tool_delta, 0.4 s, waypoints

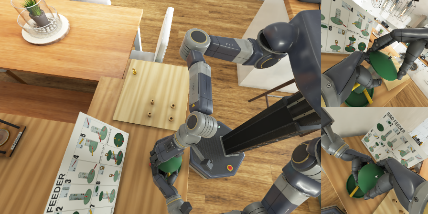R 49 636 75, 10 99 -6, -93 8 -35, 93, tips 15 -9 124, 20 104 124, 3 94 125, -13 92 122, -27 93 108. L 48 682 73, 28 34 90, 96 0 -29, 51, tips 15 -14 124, 23 -80 126, 7 -80 126, -10 -44 56, -22 -42 50. Base. Camera 829, 2 91 42, 100 -3 0

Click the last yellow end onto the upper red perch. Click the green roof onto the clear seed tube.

R501499495500499500486t500517503i500489503m501497500r500499500l500502499 L501500500499498500486t501489498i501506500m500509499r500501500l501500500 B500499500
